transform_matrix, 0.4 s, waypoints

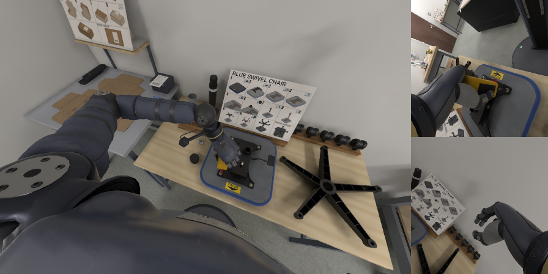R 509 -385 533, 32 11 -94, 88 32 34, 17, tips 15 31 124, 23 62 125, 6 63 125, -10 40 66, -21 39 60. L 358 34 211, 22 -9 -97, 55 84 4, 28, tips 37 -27 122, 16 -75 126, 3 -65 124, -12 -61 120, -28 -67 109. Base. Head 21 57. Camera 115 25 727, 51 20 -84, 36 -93 0
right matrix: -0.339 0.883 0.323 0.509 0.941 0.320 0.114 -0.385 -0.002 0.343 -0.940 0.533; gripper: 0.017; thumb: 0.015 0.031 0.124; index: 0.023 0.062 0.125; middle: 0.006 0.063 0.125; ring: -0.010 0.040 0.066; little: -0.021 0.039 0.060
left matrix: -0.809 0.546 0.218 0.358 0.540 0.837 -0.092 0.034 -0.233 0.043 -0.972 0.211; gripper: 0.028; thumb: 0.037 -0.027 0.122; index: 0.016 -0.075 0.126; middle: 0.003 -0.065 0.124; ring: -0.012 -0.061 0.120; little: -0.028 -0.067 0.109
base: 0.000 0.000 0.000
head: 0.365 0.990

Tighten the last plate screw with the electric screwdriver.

right matrix: -0.339 0.884 0.321 0.510 0.941 0.320 0.114 -0.385 -0.002 0.340 -0.940 0.533; index: 0.023 0.061 0.125
left matrix: -0.799 0.564 0.209 0.356 0.554 0.825 -0.108 0.034 -0.233 0.029 -0.972 0.211; gripper: 0.013; thumb: 0.018 -0.065 0.106; index: 0.020 -0.044 0.116; middle: 0.004 -0.055 0.120
head: 0.362 0.989
